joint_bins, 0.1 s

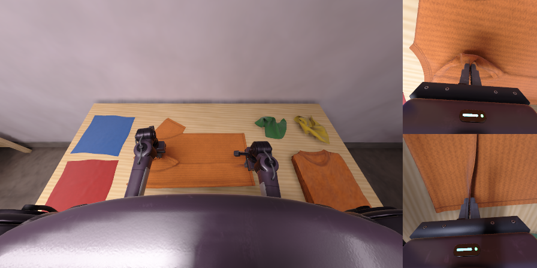R joints -16 -2 7 105 -8 -88 -89, 369 -252 841, 1 0 -100, 100 0 1, 3. L joints -5 1 0 98 10 -94 -6, 418 239 859, -3 0 -100, 7 -100 0, 4. Torso joints 870. Base. Head 0 58. Camera 123 0 1567, 53 0 -85, 0 -100 0

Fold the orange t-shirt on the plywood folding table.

124 127 129 135 127 126 127 9 118 128 129 142 127 130 126 11 128 128 128 128 128 128
